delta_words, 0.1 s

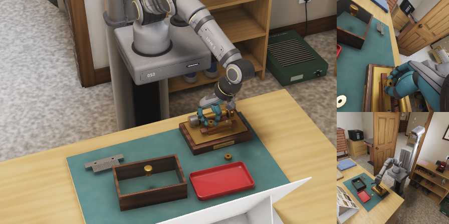R 93 1126 1276, 13 99 -5, -91 14 39, 15, tips 13 26 104, 20 52 105, 5 53 104. Base. Camera 1221, -2 65 76, 100 3 0

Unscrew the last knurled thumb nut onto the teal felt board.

R right 1 ccw 30 close 14t502518494i499491498m500492498 B500500500
